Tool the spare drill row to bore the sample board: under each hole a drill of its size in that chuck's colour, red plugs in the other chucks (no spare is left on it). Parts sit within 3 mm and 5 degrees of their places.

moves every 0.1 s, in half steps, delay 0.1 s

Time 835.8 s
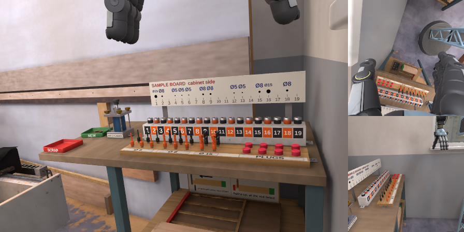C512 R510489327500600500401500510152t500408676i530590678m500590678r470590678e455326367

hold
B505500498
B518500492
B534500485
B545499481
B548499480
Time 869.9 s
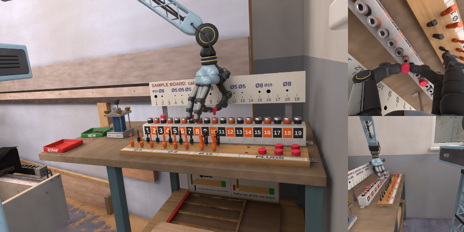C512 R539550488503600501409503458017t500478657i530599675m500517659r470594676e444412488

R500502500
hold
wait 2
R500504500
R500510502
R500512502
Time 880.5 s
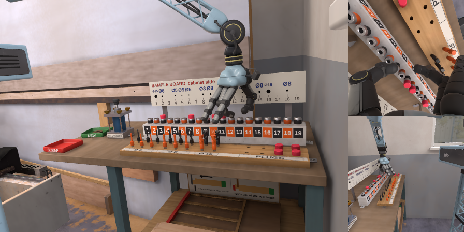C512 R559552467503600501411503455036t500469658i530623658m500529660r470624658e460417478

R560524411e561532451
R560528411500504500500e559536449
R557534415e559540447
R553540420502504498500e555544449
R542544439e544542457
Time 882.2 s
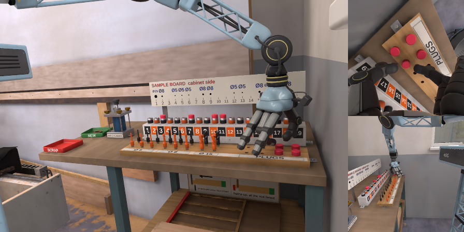C512 R579569437503600501409503458035t500470658i530625657m500528660r470625657e484435458

R500520500t500504500m500495500
R500512500m500495500
Rt500503500m500495500
Rt500503500m500495500
Rt500500499m500499501
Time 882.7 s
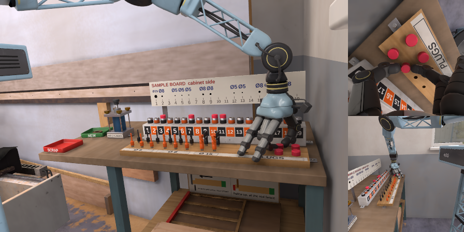C512 R579574437503600501409503458022t500475658i530625657m500521660r470625657e485438457

Rt500504497i500497502m500492496r500497503
R500500500t500510494i500493506m500483490r500493506
R500482500t500515492i500493506m500477485r500493506
R499462504t500514493i500492506m500479487r500492507
R493442521t500515493i500492506m500477488r500492506
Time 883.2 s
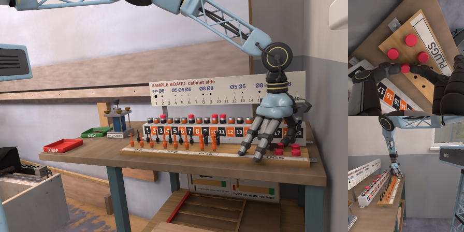C512 R579573437503600501409503458017t500477657i530619662m500517658r470621660e485438457

R486434543i500492506r500492506
R479436566i500492505r500492506
R476444578i500492505m500477487r500492505
R475450585i500492505
R474452589i500492505r500497502
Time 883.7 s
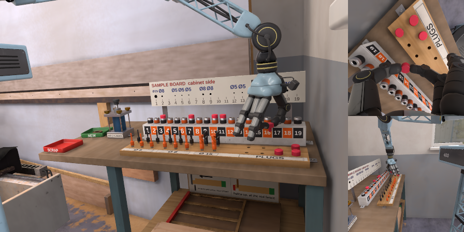C512 R576558449503600502409504458017t500478657i530607670m500518659r470609670e477426464

R474458591i500494503r500495502e456486545
R475466587
R478484574
R483498554500498500500i500497501m500477486r500495502
R490512527r500494503
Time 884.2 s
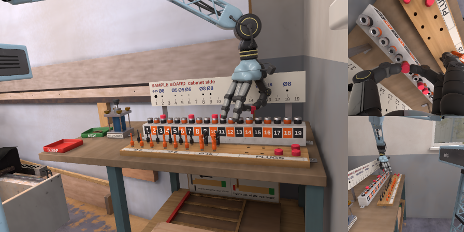C512 R569548473503600501409503458017t500478657i530598675m500518659r470601673e465423475

R497516510
R500512500
R500506500
hold
hold
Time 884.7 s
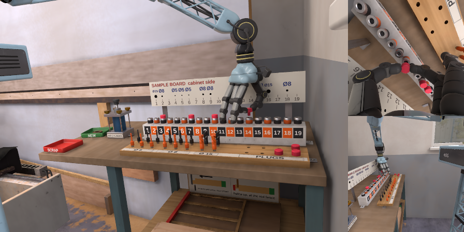C512 R568551475503600501410503457017t500478657i530596676m500518659r470595676e465424476

hold
R500502500
R500506500
R500510500
R500510500
R500510500
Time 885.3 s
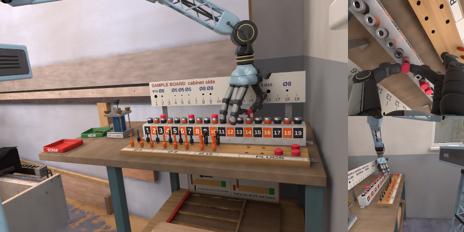C512 R568553475503600501410503457017t500478657i530596676m500518659r470595676e466425476

R500510500
R500512500
R500512500
R500510500
hold
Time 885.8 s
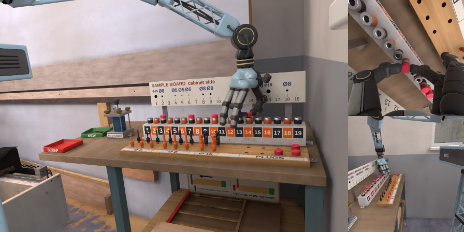C512 R568555475503600501410503457017t500478657i530596676m500518659r470595676e466427476

hold
hold
R500500500t500509496i500499500m500485492
Rt500501499i500499500m500497499
R500502500t500499500i500501500m500499500
Ri500501500m500499500
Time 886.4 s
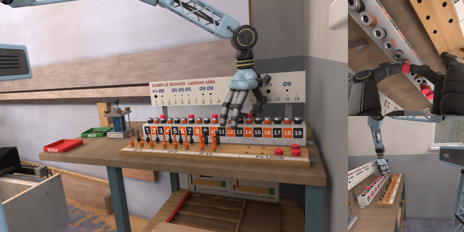C512 R568556475503600501410503457018t500477657i530595676m500518659r470595676e467427476

Rt500499500m500500499
R500498500m500500499
R500496500t500496500m500503499
R500492500t500492500i500513493m500509500r500513493
R500482498t500491500i500517490m500510500r500519489
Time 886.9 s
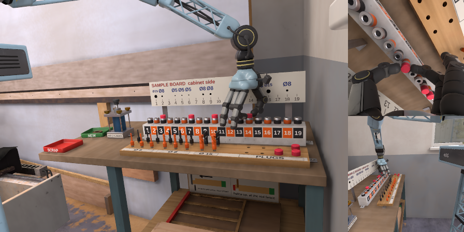C512 R568556475503600501410503457023t500475657i530596676m500520659r470595676e467427476

R501472492t500496501i500520487m500506501r500519488
R509476465500502500500i500516489r500517488
R518488436t500501501i500512491
R528504411500504502500t500501500r500508494
R531512403500504500500i500502498e539510463
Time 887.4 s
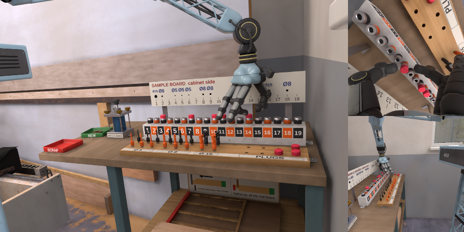C512 R571551466503600501409503458037t500468658i530623659m500529660r470621660e470424471

R529520399500504500500i500502498r500502498
R529524401500504500500i500503497
R531526401500506500500i500504496r500501499
R531530401500506500500r500504496
R528532405500504500500i500504496
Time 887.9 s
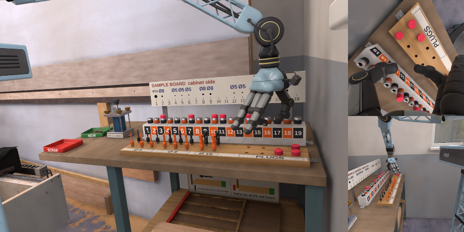C512 R578556443503600501408503462037t500469658i530622660m500529660r470621660e479427461

R526536411500504500500r500504497
R521536428500504498500
R515536447500504498500r500502498
R508526473
R501520490
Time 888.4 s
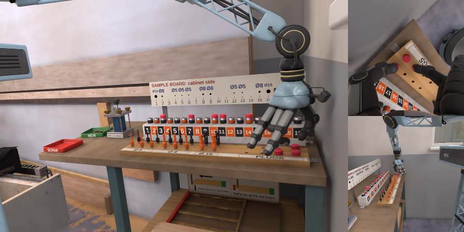C512 R584565422503600501406503465037t500469658i530622660m500529660r470625657e489434449

R500512500
R500506502
hold
hold
hold
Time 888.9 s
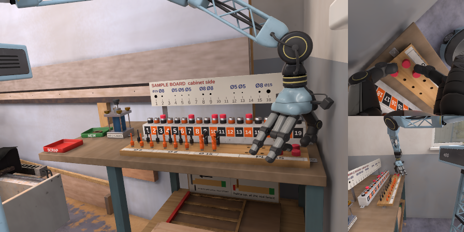C512 R585569421503600501406503466037t500469658i530622660m500529660r470625656e490436448

hold
R498510500t500502500i500503497m500498500
R498522500t500505500m500495500
R498526500
R500520500t500504500m500495500
R500512500t500503500m500495500
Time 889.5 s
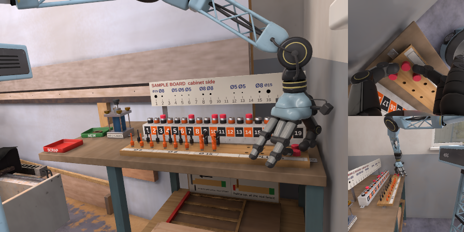C512 R585573421503600501406503466029t500473658i530621660m500525660r470625656e490438448

R500506500m500495500
Rt500503500m500495500
Rt500504500m500495500
Rt500499500m500499500
R500498502t500504497i500502498m500491496r500496503e497506508
R500480500t500510494i500498501m500483490r500493506e495492507
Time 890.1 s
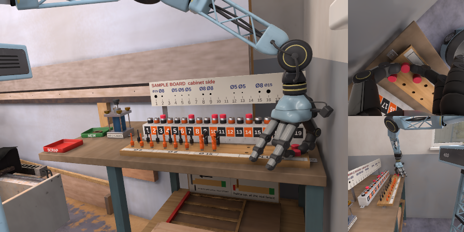C512 R585574421503600501406503466020t500476658i530621660m500519660r470625656e491439448

R499460504t500515492i500495504m500477486r500493506
R503440525500498500500i500494505r500492506
R504436551t500516493i500495504m500477488r500492506
R510438578500496500500t500515493i500496503r500492506
R511444590500494502500m500477487r500492505
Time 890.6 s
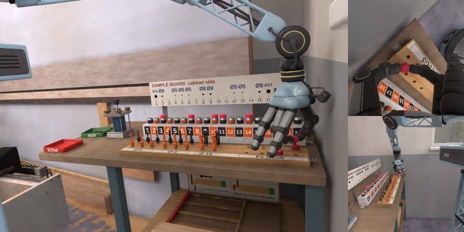C512 R585563426503600502407504465017t500477657i530612667m500517659r470615665e488433451

R512450594500494500500i500498501r500492505
R512454598500494500500i500498501r500492505
R511460600500494500500r500492505
R512468598500494500500i500496502r500492504e484516528
R509484584500496500500
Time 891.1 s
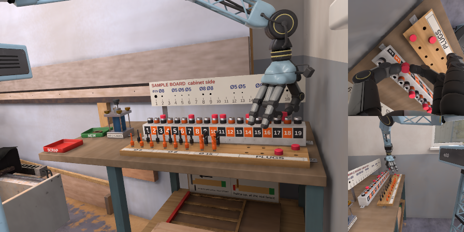C512 R588549453503600501409503459017t500477657i530608670m500517659r470601674e481432460

R508498566500496500500i500495503
R506510535i500495503r500497501
R502516512
R500512502
R498506500
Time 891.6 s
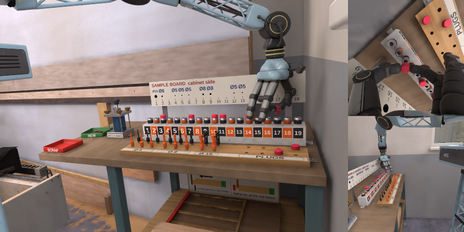C512 R590550465502600501410503457017t500477657i530601674m500517659r470595676e481437462

hold
hold
hold
R500502500
R502506500
R502510498
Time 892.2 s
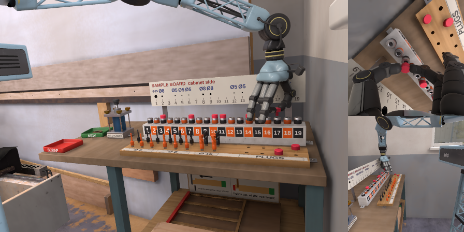C512 R590551465503600501410503457017t500477657i530600675m500517659r470595676e481437462

R500510498
R498510500
R500510500
R500510500
R500510498
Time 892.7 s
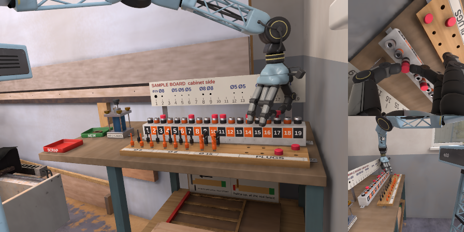C512 R590554465503600501410503457017t500477657i530600675m500517659r470595676e482439462

R498510498
hold
hold
hold
hold
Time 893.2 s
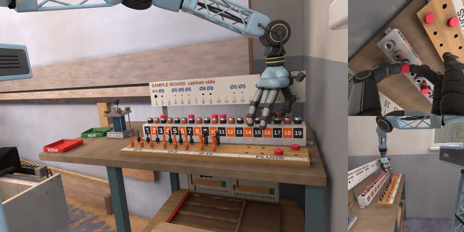C512 R590556464503600501410503457017t500477657i530600675m500517659r470595676e482440462

R500500500t500513493m500479488
Rt500506497m500490495
R500502500t500499500m500499500
Rm500500501
Rt500499500m500500499
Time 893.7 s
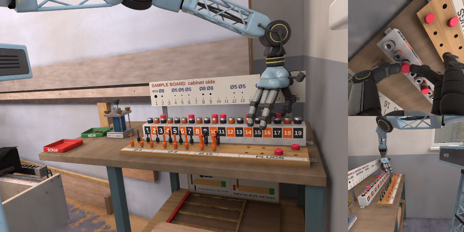C512 R590556464503600501410503457019t500476658i530600675m500518659r470595676e482440462

R500500500m500501500
R500498500t500498499m500501499
R498492500t500494501i500504497m500506500r500505497
R498484500t500490502i500513492m500510500r500516491
R499476496500502500500t500494500i500515490r500517491
